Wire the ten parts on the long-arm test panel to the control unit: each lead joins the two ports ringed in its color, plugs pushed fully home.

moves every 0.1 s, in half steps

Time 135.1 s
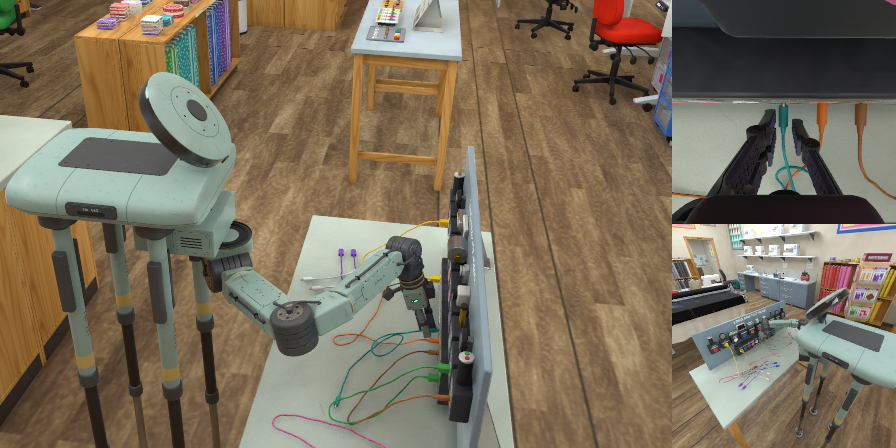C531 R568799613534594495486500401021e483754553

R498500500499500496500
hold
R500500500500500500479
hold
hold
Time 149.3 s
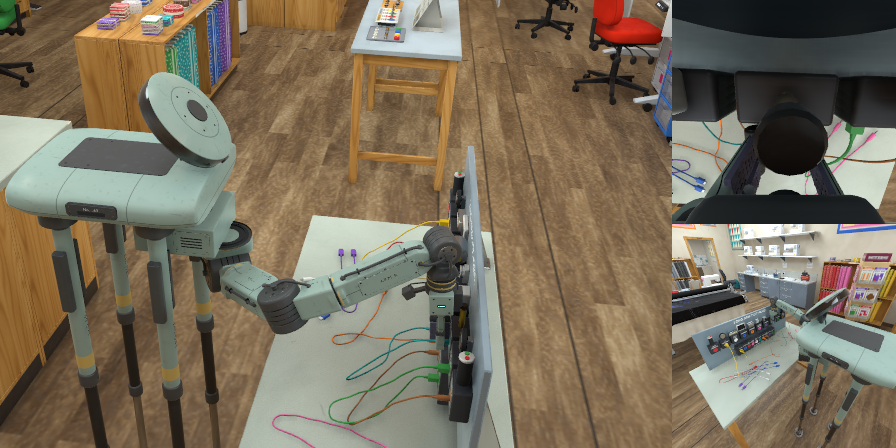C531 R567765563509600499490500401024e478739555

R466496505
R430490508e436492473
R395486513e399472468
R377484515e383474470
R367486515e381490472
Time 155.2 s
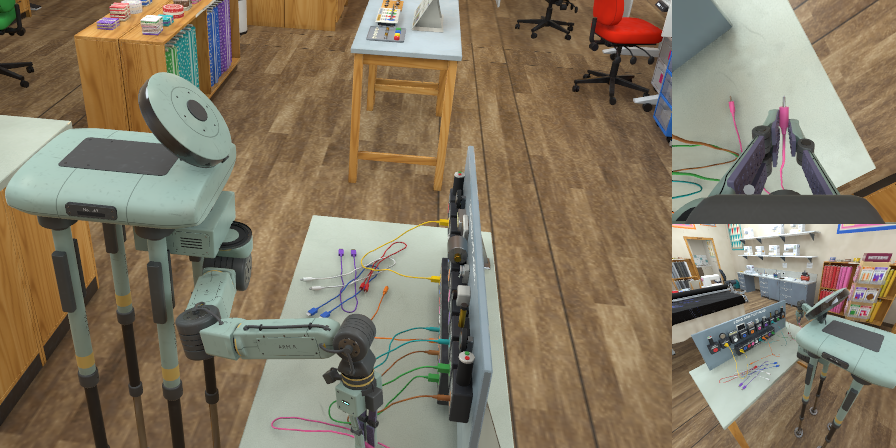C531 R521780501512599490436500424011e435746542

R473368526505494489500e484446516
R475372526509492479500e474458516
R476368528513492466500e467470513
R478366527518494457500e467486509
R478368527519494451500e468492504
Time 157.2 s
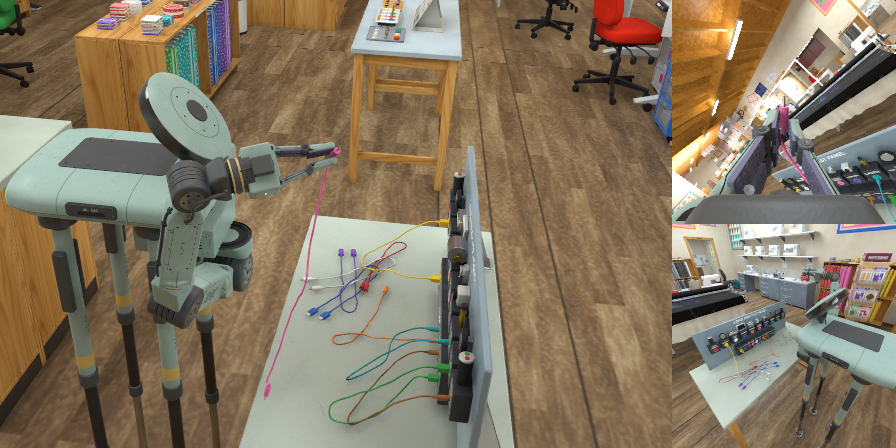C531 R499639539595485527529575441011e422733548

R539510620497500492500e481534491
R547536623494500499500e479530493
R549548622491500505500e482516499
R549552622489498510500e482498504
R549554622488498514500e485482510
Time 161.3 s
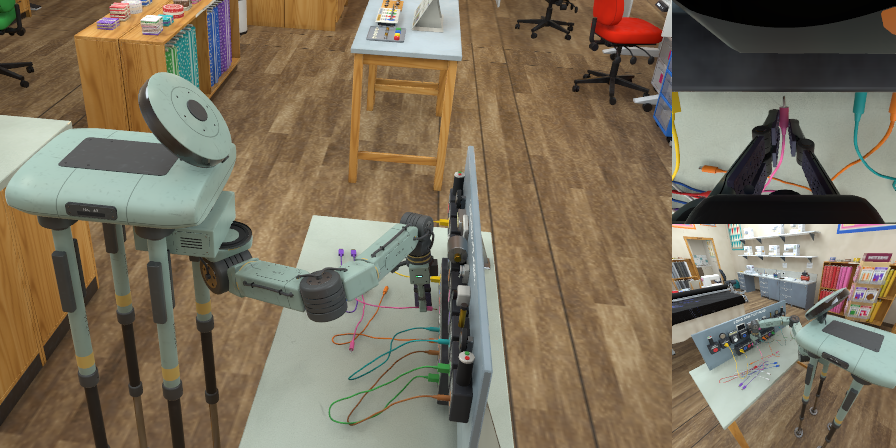C531 R568797637516599497486500401011e500743570

R502496500
R506498501
R510500501
R512500498
R512500496
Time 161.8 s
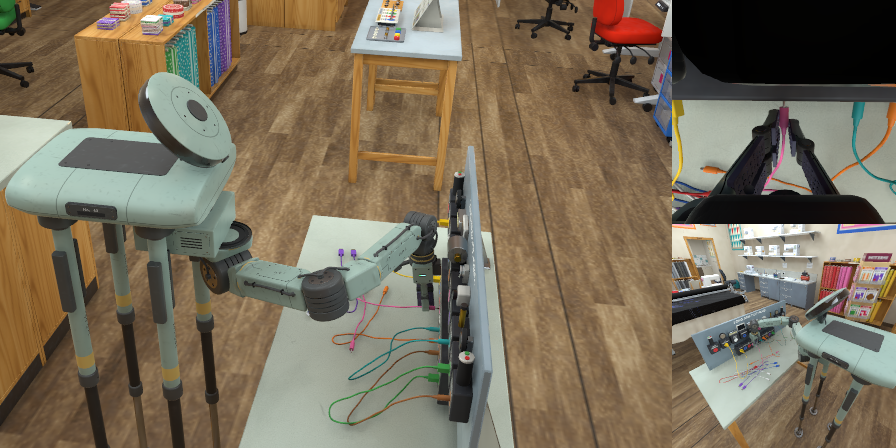C531 R570797637515599498487499401011e501743571

R512500498
R512500498
R514500498
R516500498
R518500498
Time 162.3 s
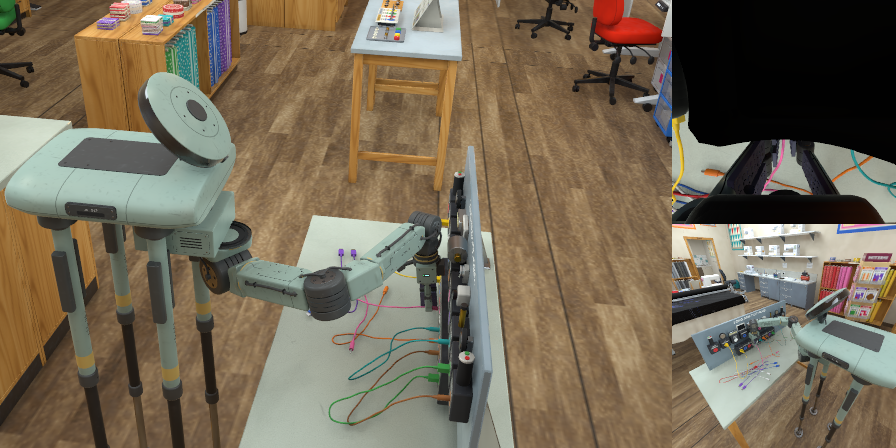C531 R572797636514599498487499401011e502743572

R520500497
R520502497
R522502497
R526502496
R528502496
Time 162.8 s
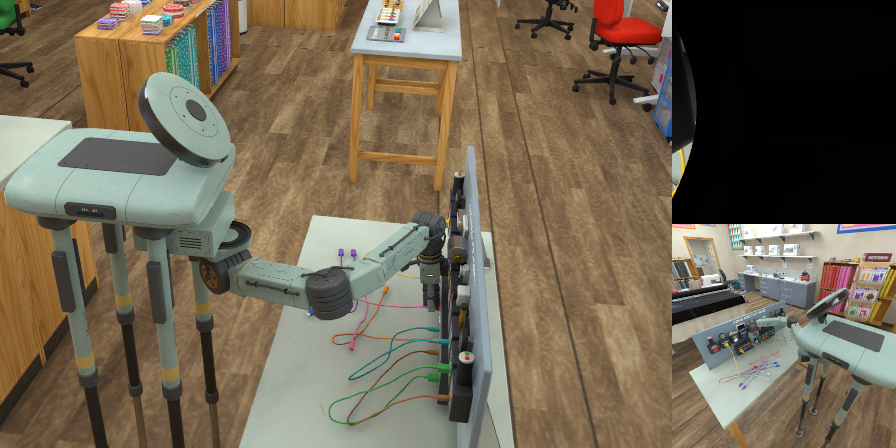C531 R574797636513599497488499401012e503744573

R530502496
R502502500500500500500
hold
hold
hold
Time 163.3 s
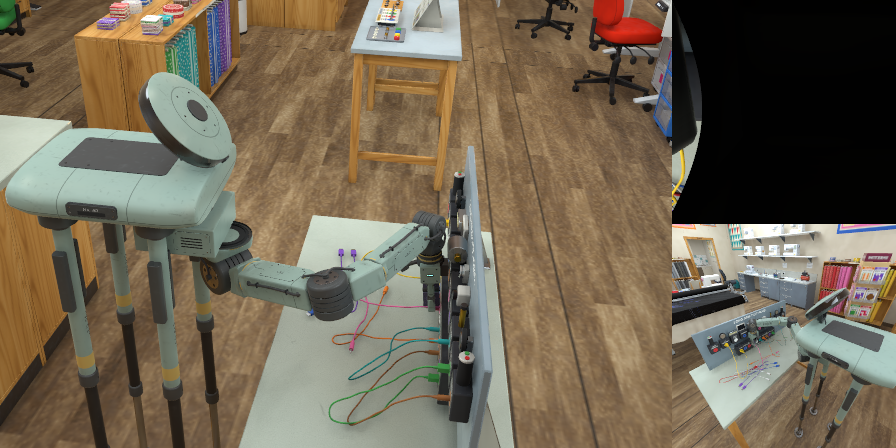C531 R574797636513599498488499401011e503744573

hold
hold
R500502500
hold
R498502500
hold
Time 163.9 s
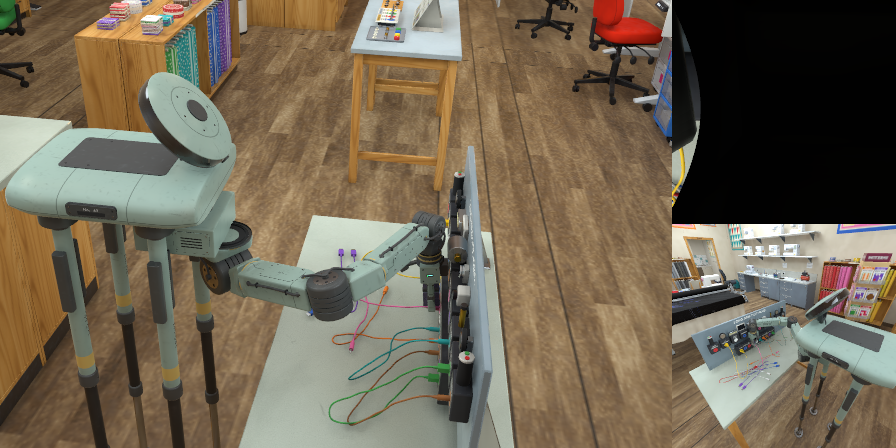C531 R574797636513599498488499401011e503744573

hold
R498502500500500502513
hold
hold
hold
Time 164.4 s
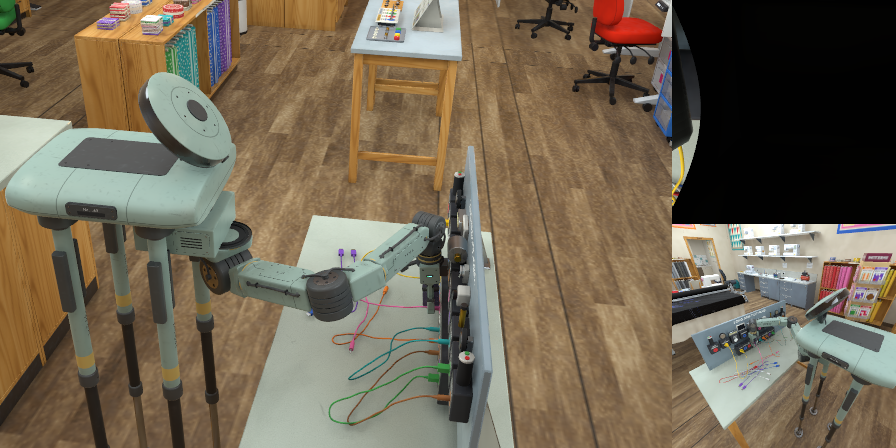C531 R573797636513599498488499401024e503745573

hold
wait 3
R474480504
R448456507e476470485
R427428510500502500500e465456483
R417410512500510500476e460446485
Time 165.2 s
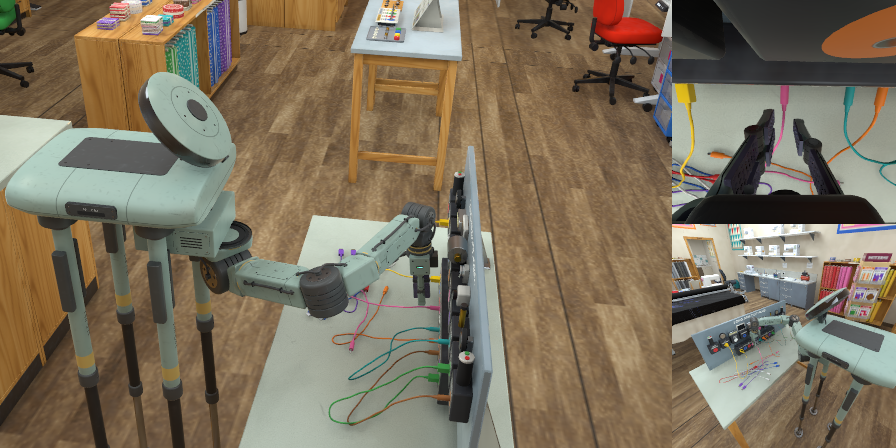C531 R564789637513599498487499401024e499739570

R415400510500538502500e457432496
R413402502501568504500e468446500
R403418487501586504500e456454490
R391440471500594502500e436456477
R385472455500596502500e430480459
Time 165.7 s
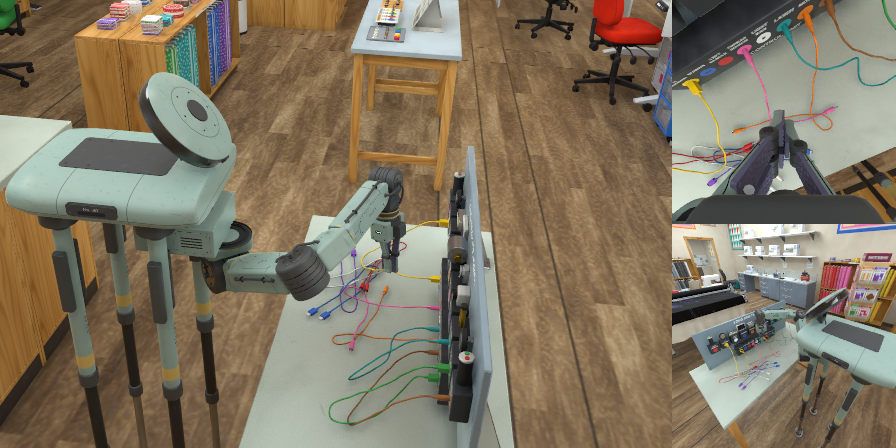C531 R540766636510599492435500424000e486725567

R384502448502598502500e416492449
R402548451503596504500e413492456
R424586464503594504500e438512462
R455614482502590502500e478530473
R481624493502580502500e500528486
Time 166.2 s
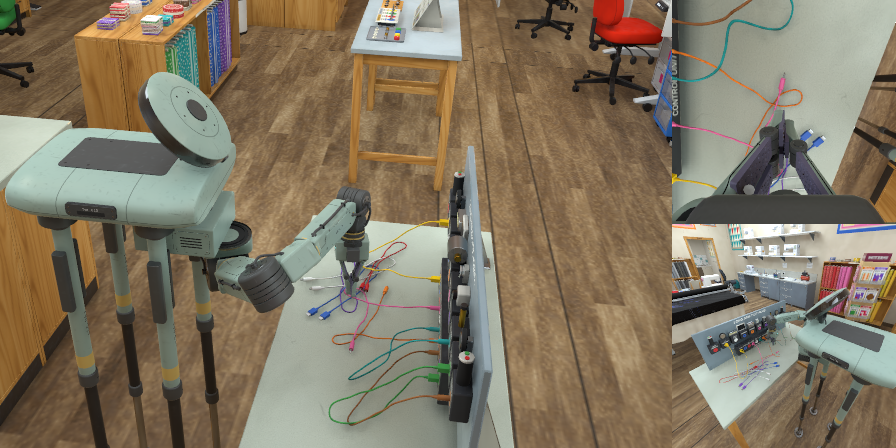C531 R517778626501599489400501493000e469727556

R500620486500550502500e504528487
R512606470500522500524e502538484
R520564457e489534479
R522522455e479520483
R516502470
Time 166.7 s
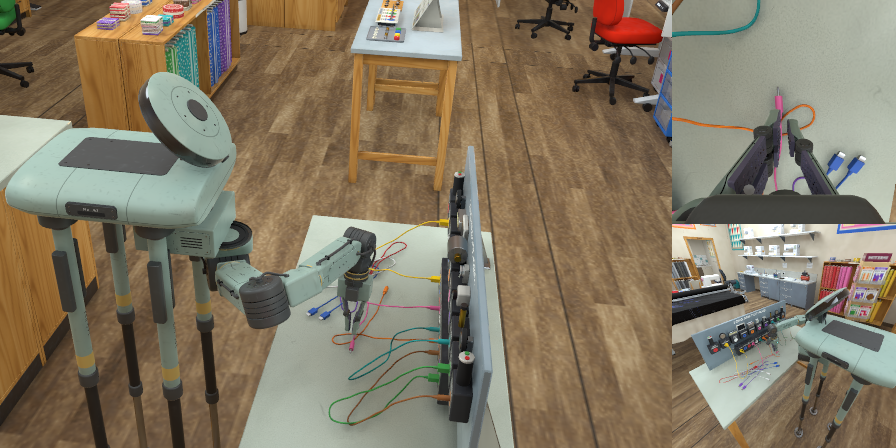C531 R520803617497599490403500525013e468735551

hold
hold
hold
R502520500504492499500
R504542499508486499500
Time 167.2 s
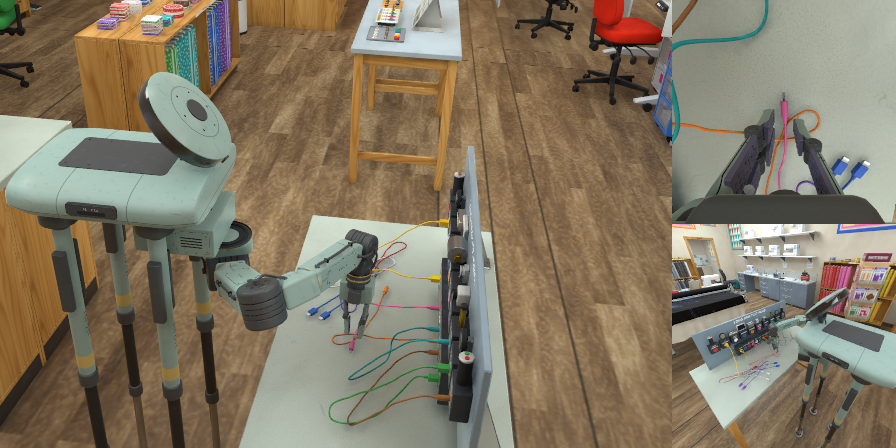C531 R521804616498600491403500522024e467736550

R504548497508490499500
R502536498
R500524500
R498514502
R498506500
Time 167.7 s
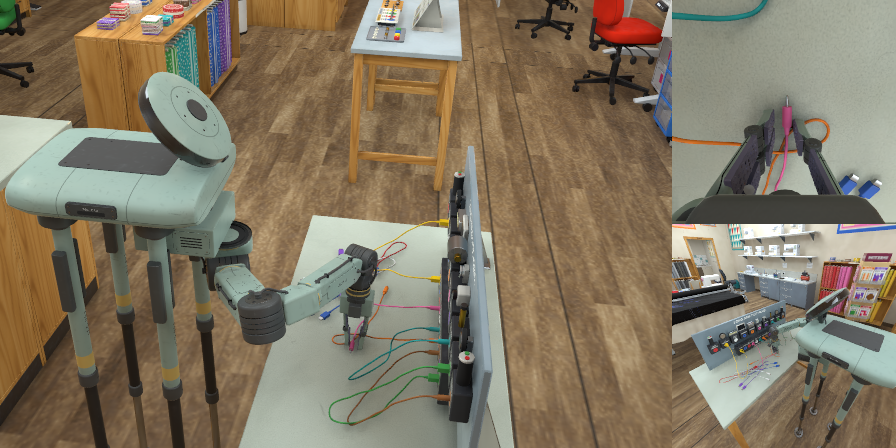C531 R521812616499600494402500518024e467742548

R500506500500500500476
hold
hold
hold
hold
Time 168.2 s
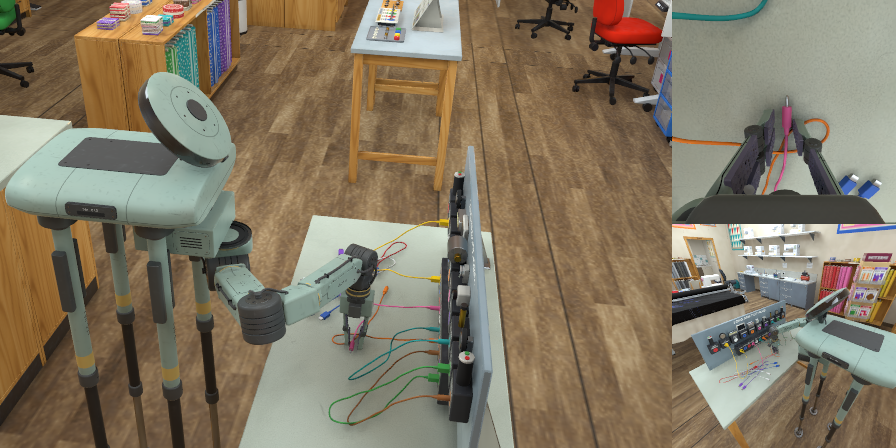C531 R521812616498600494402500518023e467742548

hold
R502506500
hold
hold
hold
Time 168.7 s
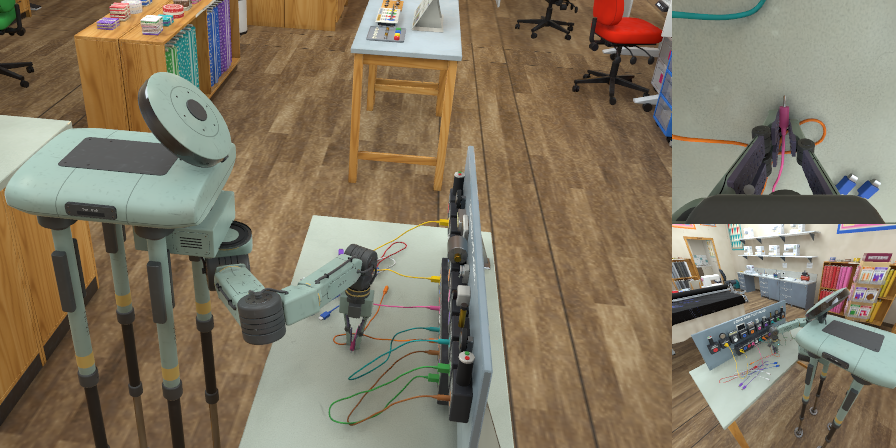C531 R521813616498600494402499518011e467742548

hold
hold
R502480500
R502448500500500498500e489472506
R500414500500492500500e485462508
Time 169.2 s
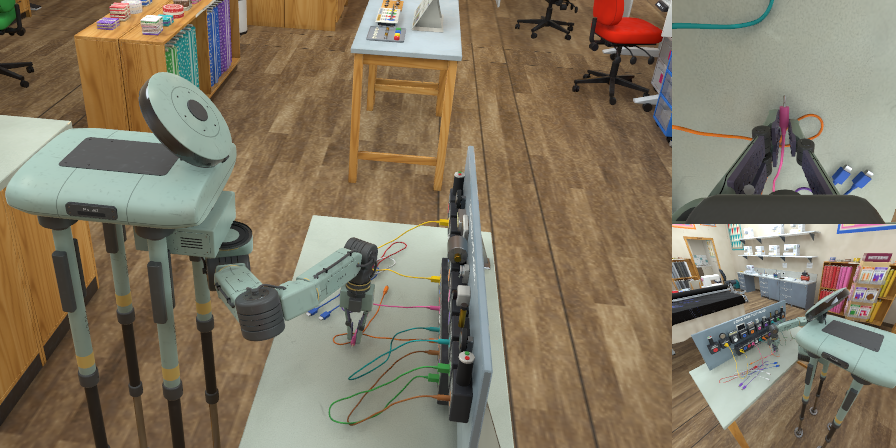C531 R521805616499600494402500517011e466740549

R502388500498480500500e488458512
R508382499498454500500e497472510
R514380498496428501500e510482511
R525386494496414501500e524492513
R541390492494410501500e539496517
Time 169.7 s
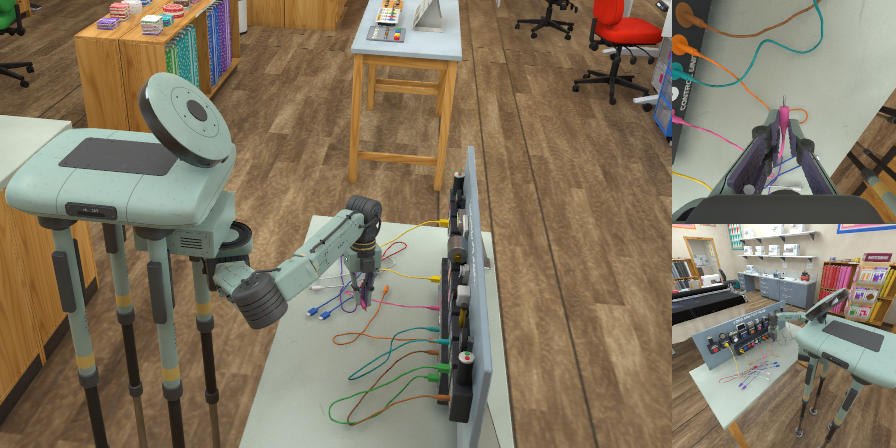C531 R524777615503600492404501471011e466733551

R567410489496410499500e553506519
R591436485496410499500e552496525
R608462481495410497500e550494527
R616482480495410495500e556512525
R613502482497418494500e560530522
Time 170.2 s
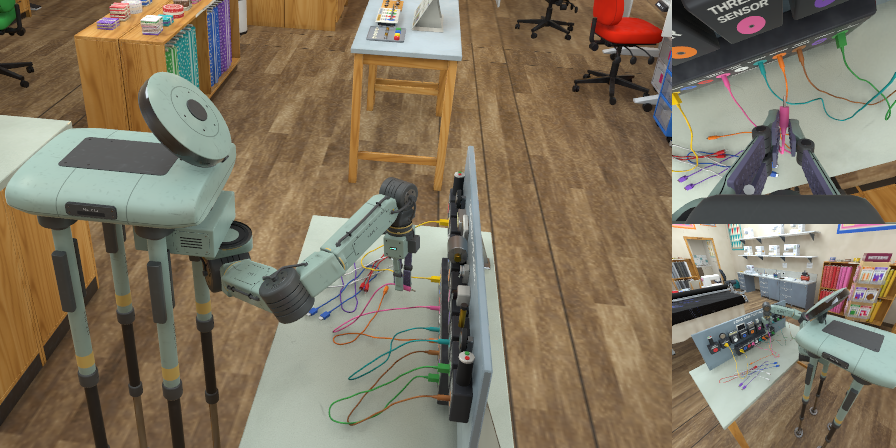C531 R551762611511599496463500407011e480734558

R603516486499430496500e555534521
R581516489499456496500
R555514492497482496500
R530508496
hold
